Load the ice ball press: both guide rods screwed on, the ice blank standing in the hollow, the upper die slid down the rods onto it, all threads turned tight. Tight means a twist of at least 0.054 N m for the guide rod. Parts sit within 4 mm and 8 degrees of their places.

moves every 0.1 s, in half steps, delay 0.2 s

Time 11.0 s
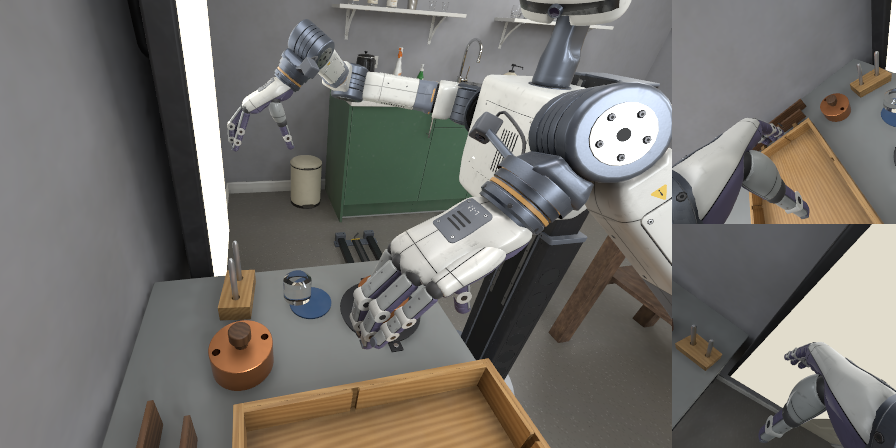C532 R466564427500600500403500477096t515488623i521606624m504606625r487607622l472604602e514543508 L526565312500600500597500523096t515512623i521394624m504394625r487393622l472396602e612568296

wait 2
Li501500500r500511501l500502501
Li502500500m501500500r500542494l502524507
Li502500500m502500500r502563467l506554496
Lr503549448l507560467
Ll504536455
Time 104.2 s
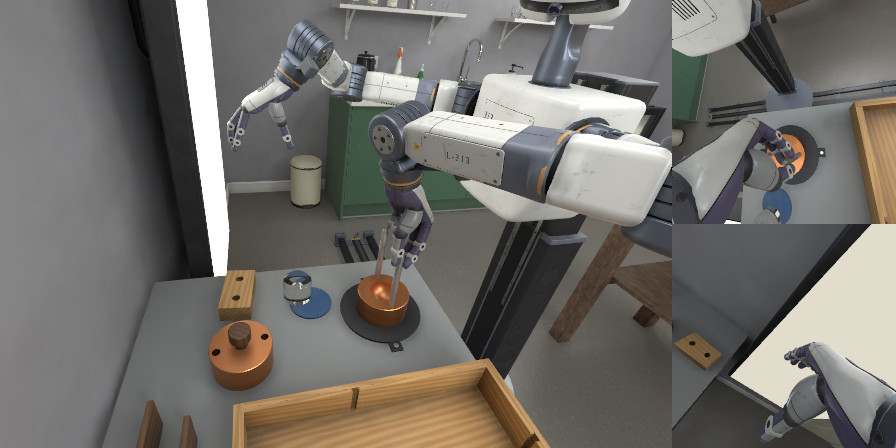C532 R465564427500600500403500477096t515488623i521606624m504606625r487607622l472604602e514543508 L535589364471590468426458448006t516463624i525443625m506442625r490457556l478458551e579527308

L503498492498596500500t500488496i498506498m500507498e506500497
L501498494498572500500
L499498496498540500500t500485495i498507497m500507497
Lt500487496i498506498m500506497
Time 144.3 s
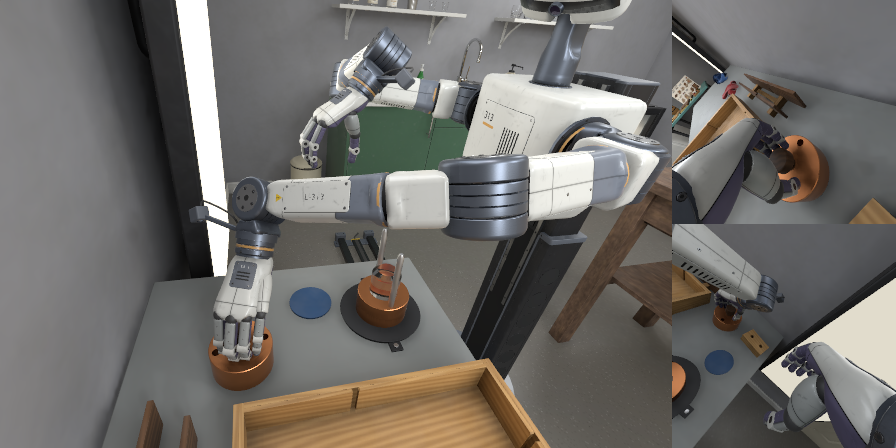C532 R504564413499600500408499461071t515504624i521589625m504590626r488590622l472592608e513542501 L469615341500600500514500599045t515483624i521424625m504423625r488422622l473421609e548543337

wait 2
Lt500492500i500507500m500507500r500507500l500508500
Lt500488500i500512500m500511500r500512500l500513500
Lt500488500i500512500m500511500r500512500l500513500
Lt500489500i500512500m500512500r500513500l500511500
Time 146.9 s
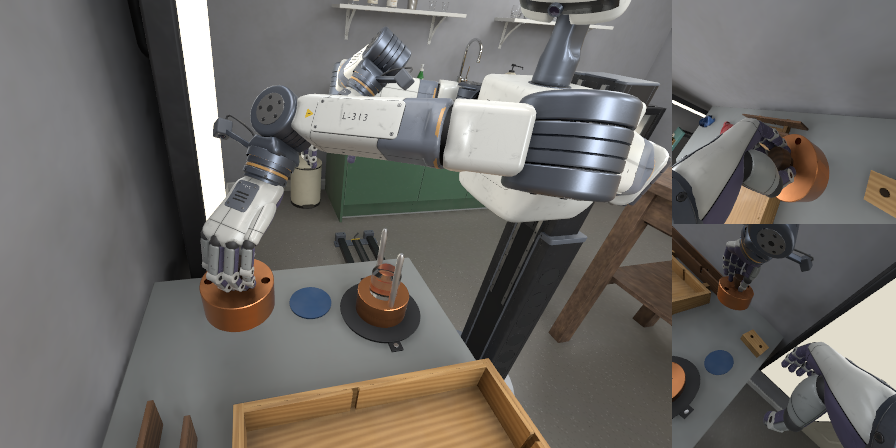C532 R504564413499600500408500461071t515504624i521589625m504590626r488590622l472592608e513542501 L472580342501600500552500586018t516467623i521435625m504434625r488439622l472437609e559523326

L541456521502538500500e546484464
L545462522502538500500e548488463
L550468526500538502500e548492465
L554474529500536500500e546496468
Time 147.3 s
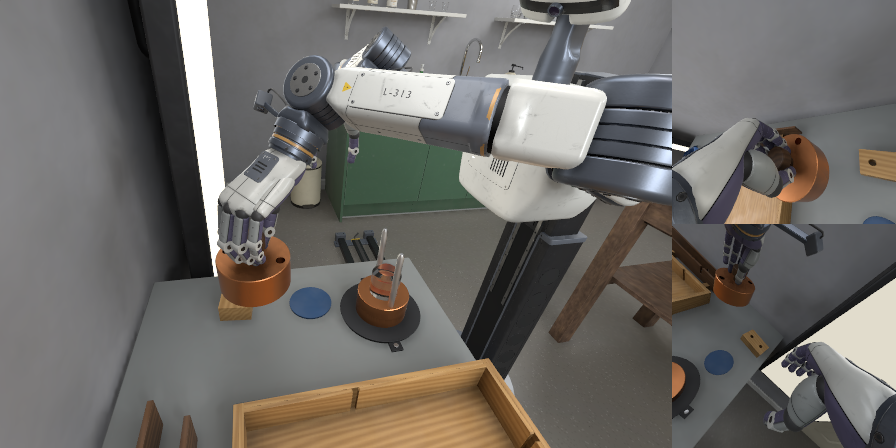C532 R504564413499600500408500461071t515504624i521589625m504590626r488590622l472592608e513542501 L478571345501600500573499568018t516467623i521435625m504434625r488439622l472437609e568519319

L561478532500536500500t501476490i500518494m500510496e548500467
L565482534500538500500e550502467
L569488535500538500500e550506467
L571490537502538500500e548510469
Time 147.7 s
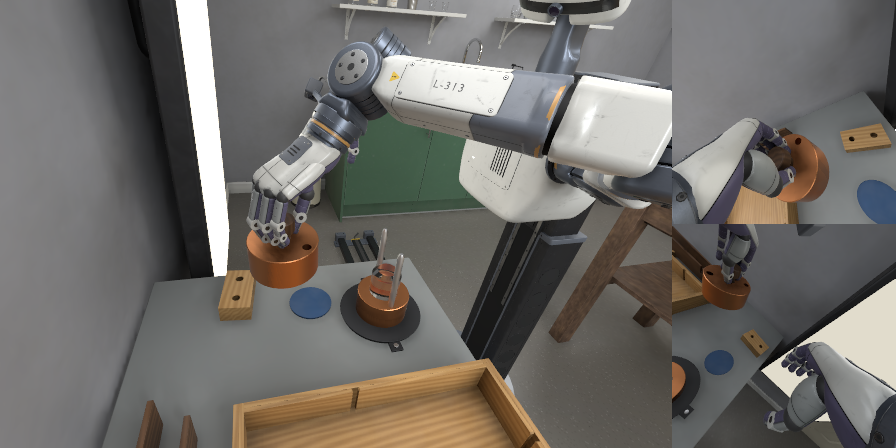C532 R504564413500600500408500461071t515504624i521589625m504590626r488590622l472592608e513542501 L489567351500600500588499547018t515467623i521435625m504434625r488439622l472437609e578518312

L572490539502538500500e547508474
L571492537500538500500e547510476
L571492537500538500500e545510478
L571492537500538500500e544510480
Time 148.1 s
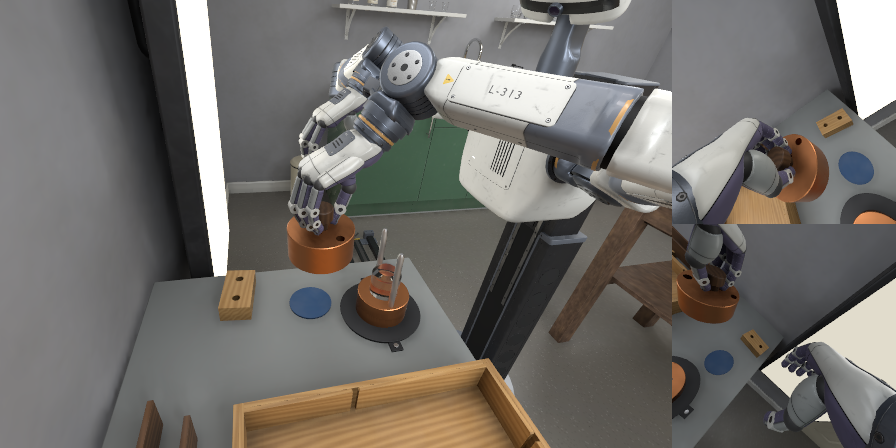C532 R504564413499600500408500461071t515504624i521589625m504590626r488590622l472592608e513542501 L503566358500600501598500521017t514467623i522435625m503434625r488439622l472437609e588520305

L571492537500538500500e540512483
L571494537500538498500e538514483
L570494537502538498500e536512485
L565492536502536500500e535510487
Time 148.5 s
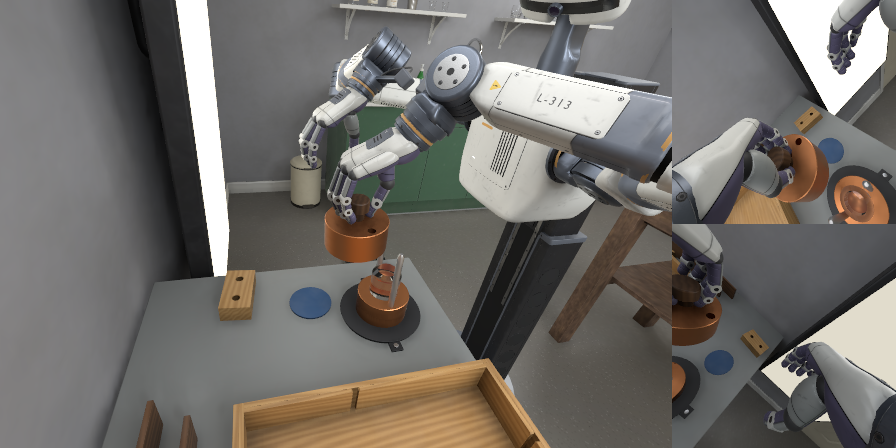C532 R504564413499600500408500461071t515504624i521589625m504590626r488590622l472592608e513542501 L517566365500600500600500494017t514467623i522435625m503434625r488439622l472437609e597523301

L559494531500530500500e529508490
L543498522500522500500t503476491m501511495e519508493
L524502513500512500500e512504496
L509502505
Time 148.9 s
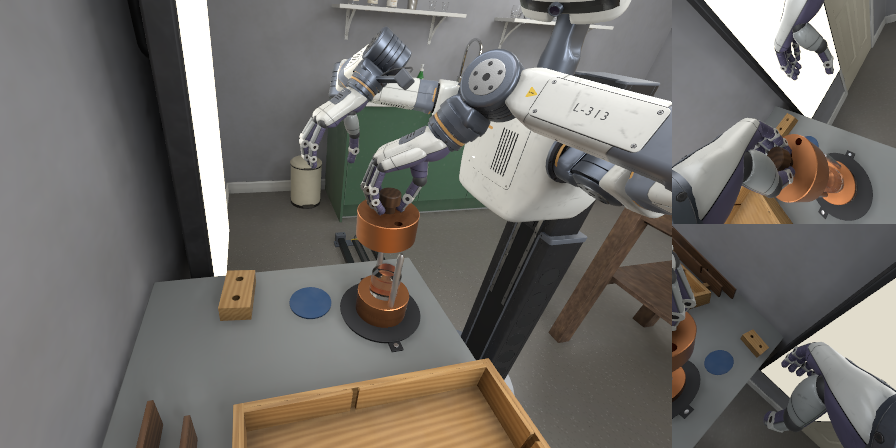C532 R504564413499600500408500461071t515504624i521589625m504590626r488590622l472592608e513542501 L531566372500600500595500469017t514467623i522436625m503434625r488439622l472437609e604526298

hold
L500494502500500500500
hold
hold
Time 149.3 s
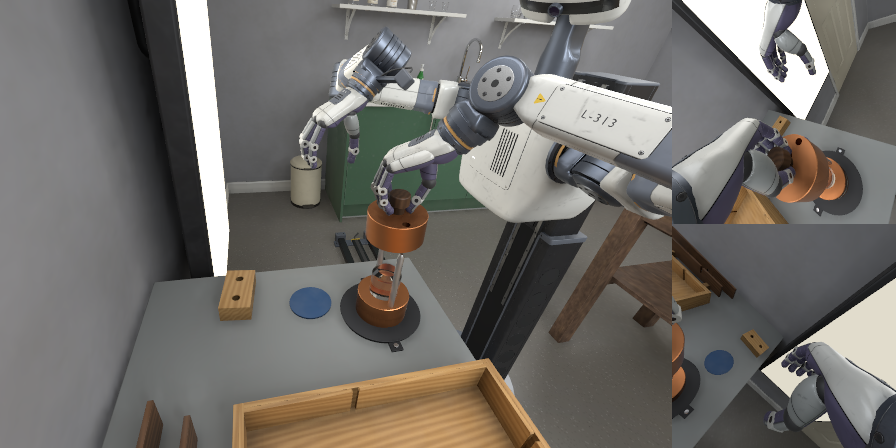C532 R504564413499600500408500461071t515504624i521589625m504590626r488590622l472592608e513542501 L534567374501600500593500464018t514468623i522436625m504435625r488439622l472437609e605527298

hold
L502500502499498504500
L504506503495496507500
L507510505495496507500
L505508505497496504500t504475490i498517494
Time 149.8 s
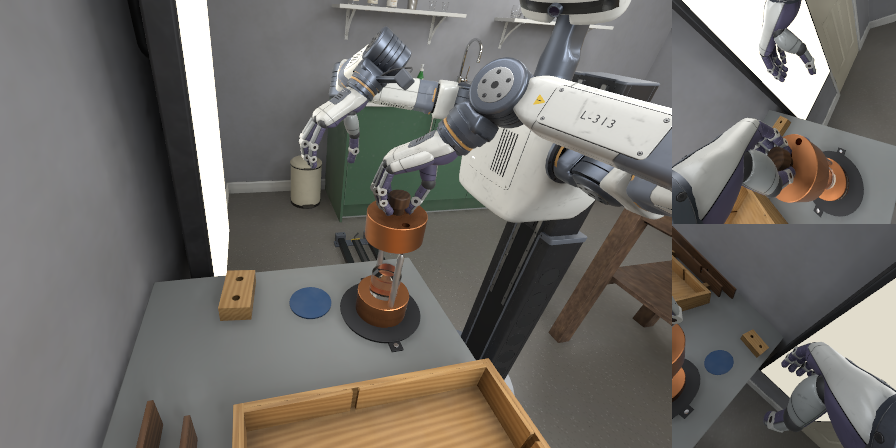C532 R504564413499600500408500461071t515504624i521589625m504590626r488590622l472592608e513542501 L534568374499600500594501465018t514468623i522436625m504435625r488439622l472437609e605527298

L503508504
L502508502
L502510502
L502512500
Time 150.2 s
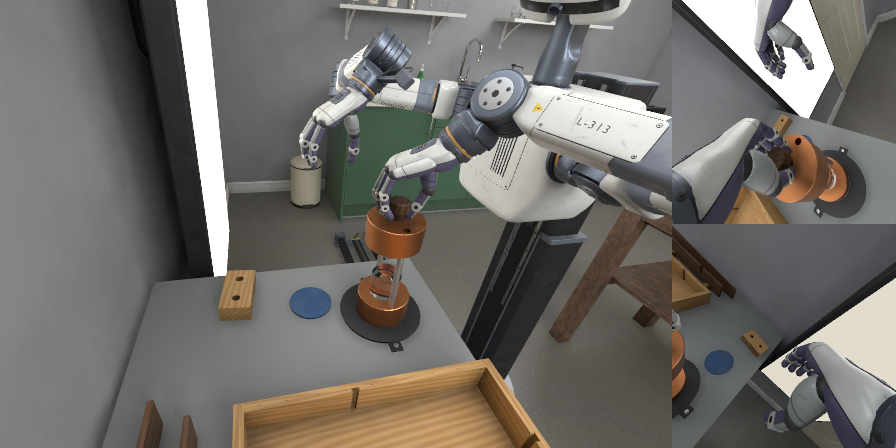C532 R504564413499600500408500461071t515504624i521589625m504590626r488590622l472592608e513542501 L534571375497600498594502467018t515468623i521436625m504435625r488439622l472437609e605527298

L502518500
L500522500
L500526502
L500526502
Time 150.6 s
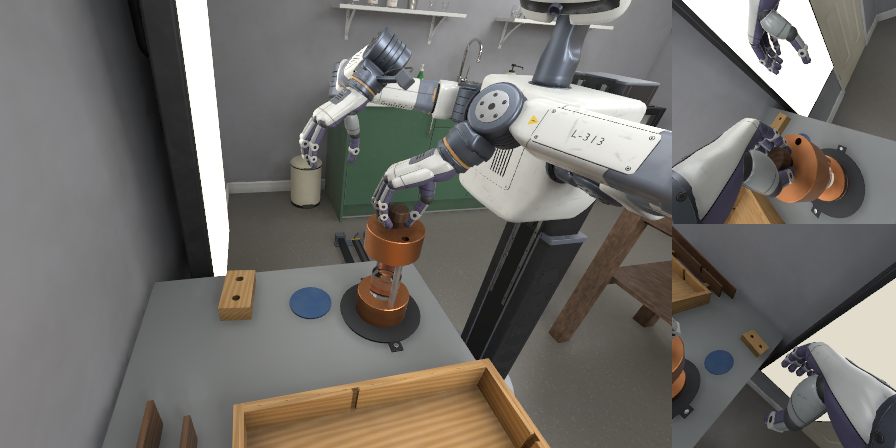C532 R504564413499600500408500461071t515504624i521589625m504590626r488590622l472592608e513542501 L535575374497600498594502467018t515468623i521436625m504435625r488439622l472437609e605529297

L500528502
L500528500498500502500
L500526500
L500524500
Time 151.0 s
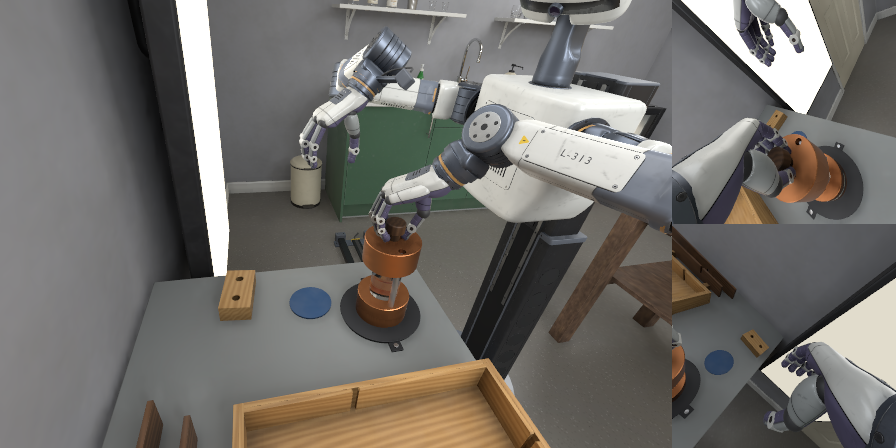C532 R504564413499600500408500461071t515504624i521589625m504590626r488590622l472592608e513542501 L535582375497600497594502467018t515468623i521436625m504435625r488439622l472437609e604532297

L500522502e498502498
L500516502
L500512502
L500508500
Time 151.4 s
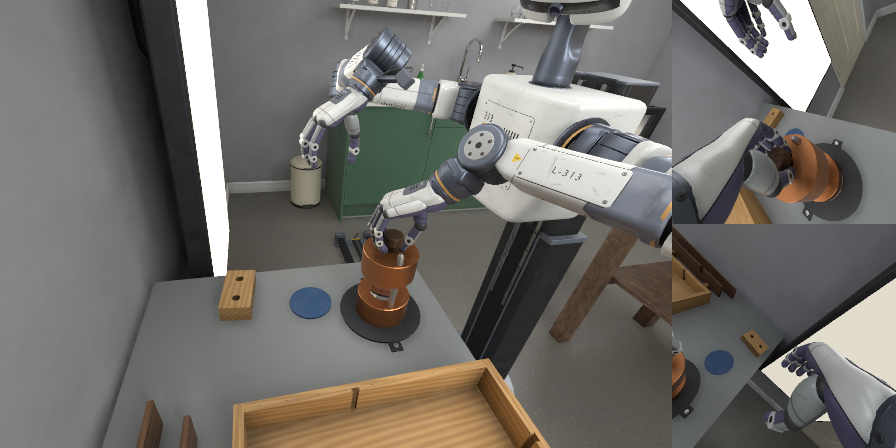C532 R504564413499600500408500461071t515504624i521589625m504590626r488590622l472592608e513542501 L535589375497600497594502466018t515468623i521436625m504435625r488439622l472437609e603534297

L500504500
L500504500
hold
hold
L498496500t504476491m501511495
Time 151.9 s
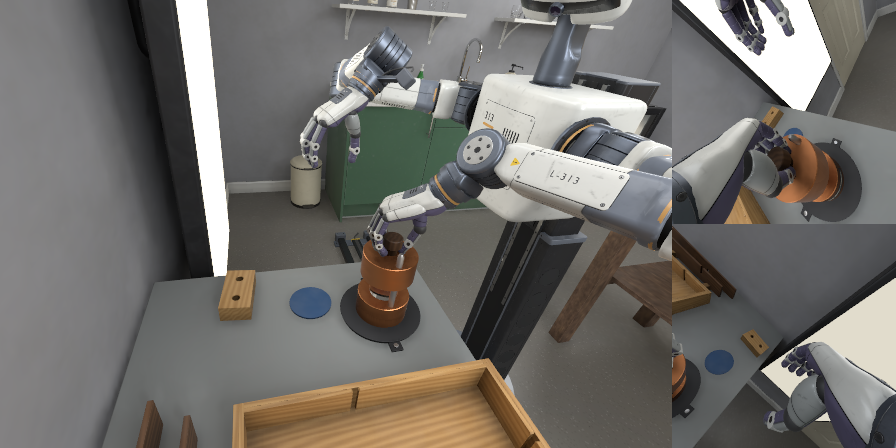C532 R504564413499600500408499461071t515504624i521589625m504590626r488590622l472592608e513542501 L535590375496600497594503467017t515468623i521436625m504435625r488439622l472437609e603534297

hold
hold
L500496500
L500494500
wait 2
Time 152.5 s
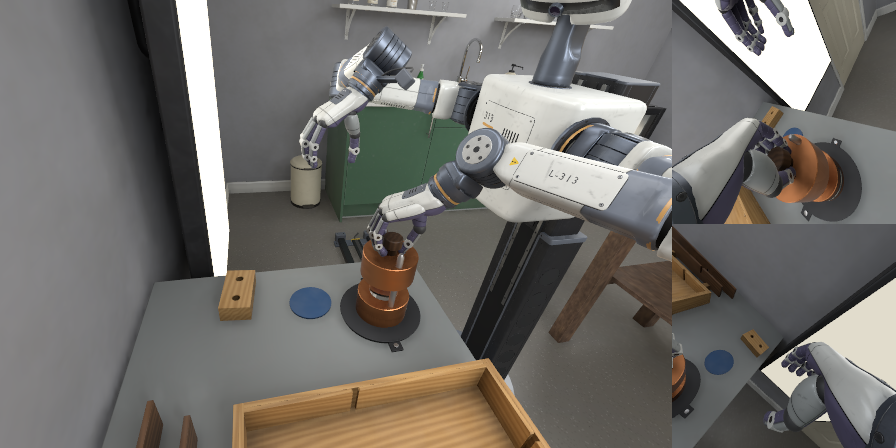C532 R504564413499600500408499461071t515504624i521589625m504590626r488590622l472592608e513542501 L535590375497600497594502467017t515468623i521436625m504435625r488439622l472437609e603534297

hold
hold
L500500502500500500500t502487497i499509498m500506498
Lt499500500i500501500m500501500
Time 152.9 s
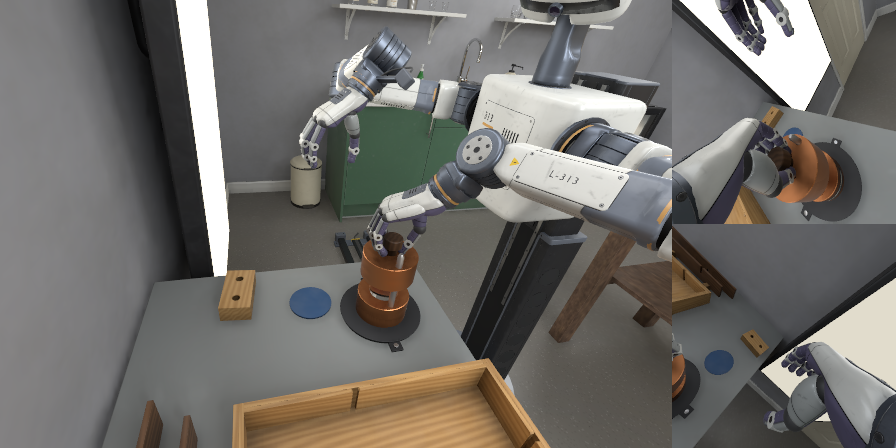C532 R504564413499600500408500461071t515504624i521589625m504590626r488590622l472592608e513542501 L535590375497600497594502466018t515468623i521436625m504435625r488439622l472437609e603534297

Lt500502500i500498500m500498500r500498500l500498500
Lt500503500i500496500m500496500r500495500l500495500
L500498500t501510500i500489500m500491500r500489500l500488501
Lt501513500i500488500m500489500l500488500
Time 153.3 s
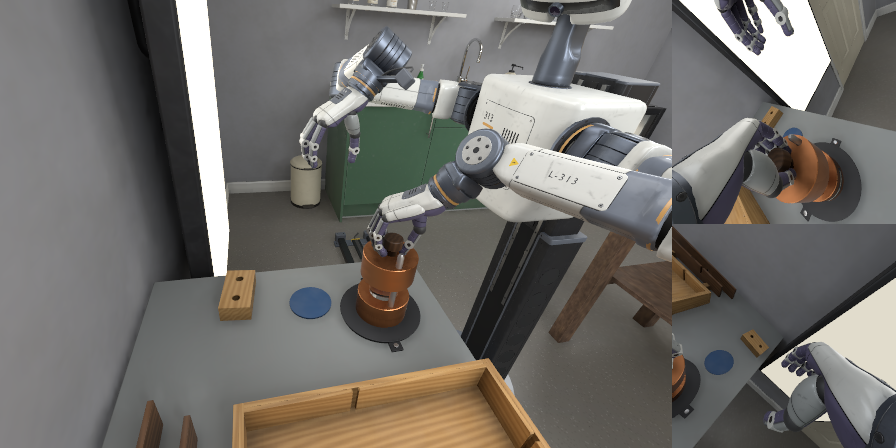C532 R504564413499600500408499461071t515504624i521589625m504590626r488590622l472592608e513542501 L535590375497600497594502466022t514471624i522435625m504434625r488439622l472437609e602534297

Lt500510500i500493500m500493500r500490500l500490500
Lt500504500i500499500m500498500
hold
hold
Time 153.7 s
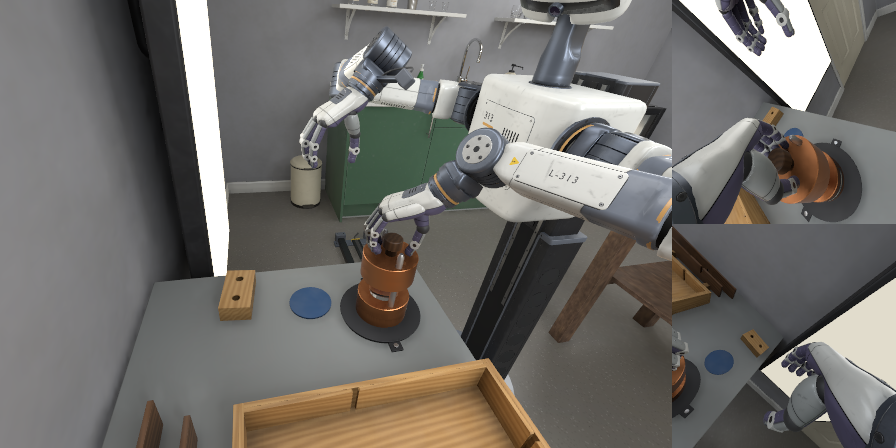C532 R504564413499600500408499461071t515504624i521589625m504590626r488590622l472592608e513542501 L534589375496600497594502466045t515483624i522423625m504423625r488427622l472423609e603534297

L500492500
L502480500
L499458494
L498436486
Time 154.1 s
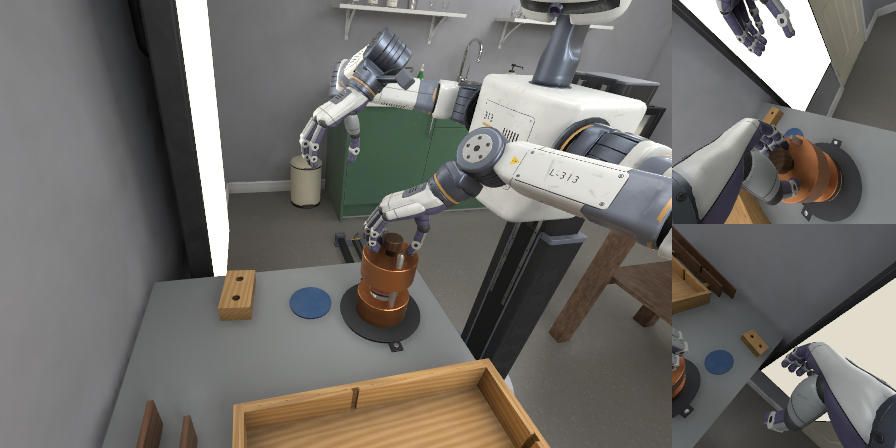C532 R504564413499600500408499461071t515504624i521589625m504590626r488590622l472592608e513542501 L535589375497600497594502466045t515483624i521424625m504423625r488423622l472421610e603534297

L493426463
L489434433
L484442409
L483446399
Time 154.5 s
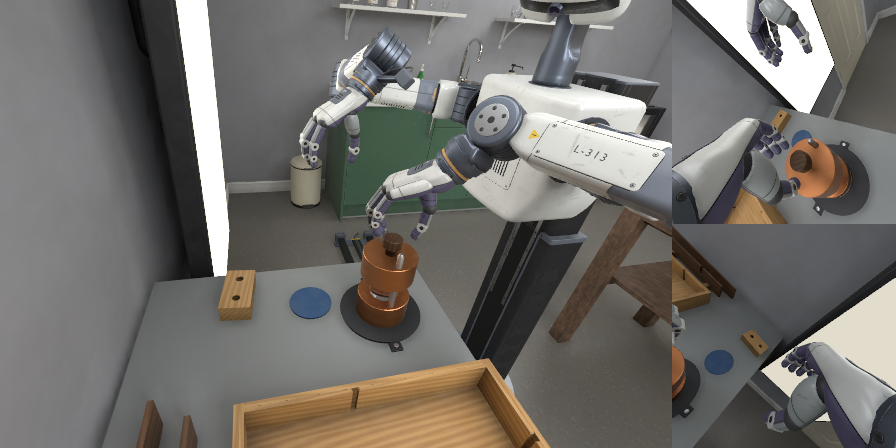C532 R504564413499600500408499461071t515504624i521589625m504590626r488590622l472592608e513542501 L534576370496600497594502466045t515483624i521424625m504423625r488423622l472421610e607532296

L483450401
L484454409
L486460425
L489470445
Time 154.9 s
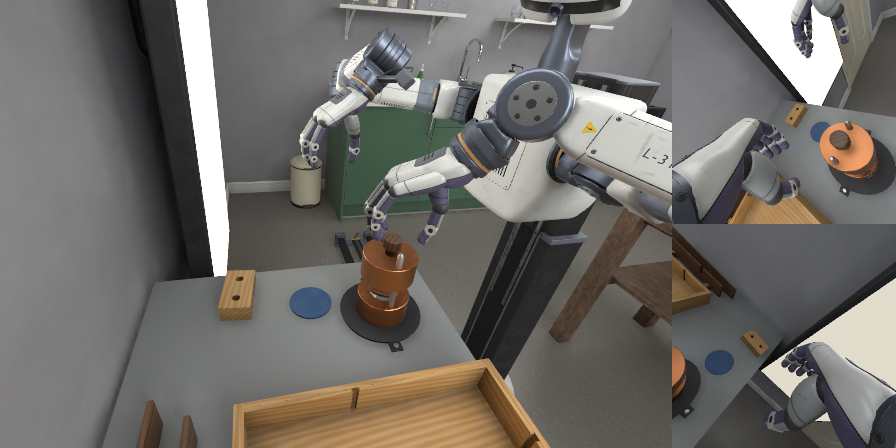C532 R504564413499600500408499461071t515504624i521589625m504590626r488590622l472592608e513542501 L530565350497600497594502467045t515483624i521424625m504423625r488423622l472421610e618535294

L494484469e508492501
L498492486e504492501
hold
hold
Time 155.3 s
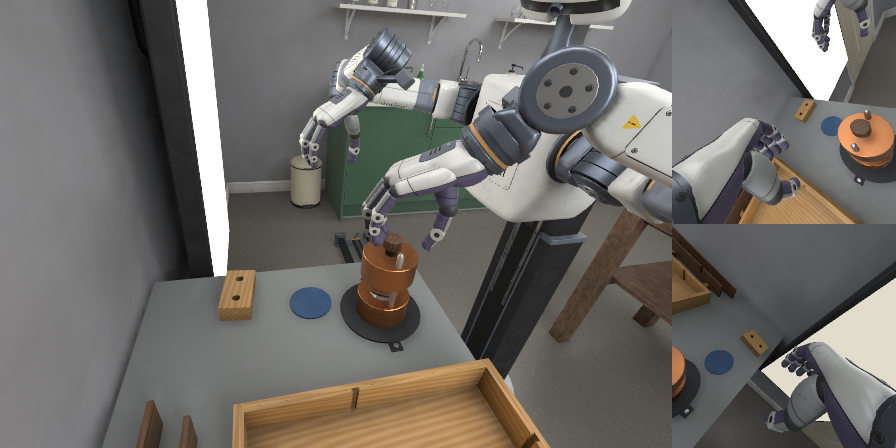C532 R504564413499600500408499461071t515504624i521589625m504590626r488590622l472592608e513542501 L528560340497600497594502467045t515483624i521424625m504423625r488423622l472421610e621536294

hold
hold
hold
hold
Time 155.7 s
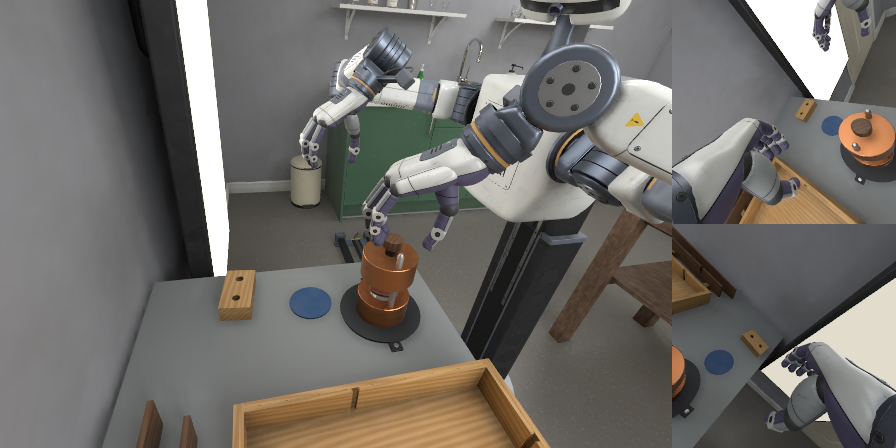C532 R504564413499600500408499461071t515504624i521589625m504590626r488590622l472592608e513542501 L528560340497600497594502467045t515483624i521424625m504423625r488423622l472421610e622535294

hold
hold
hold
hold
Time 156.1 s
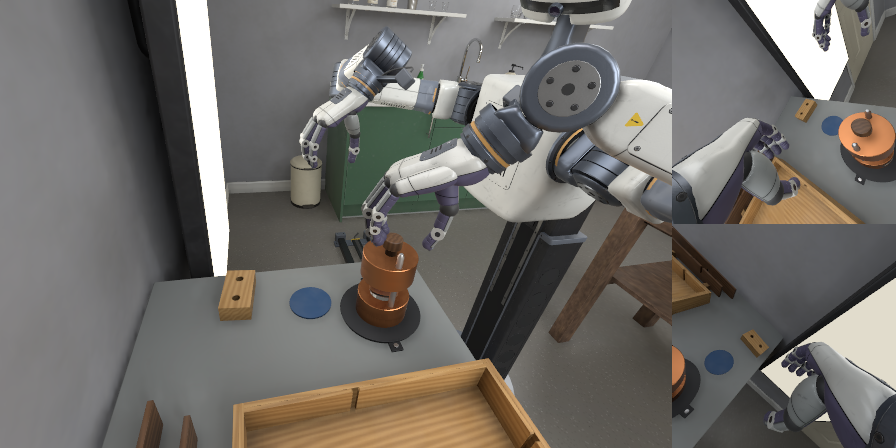C532 R504564413499600500408499461071t515504624i521589625m504590626r488590622l472592608e513542501 L528560340497600497594502467045t515483624i521424625m504423625r488423622l472421610e622535294

done
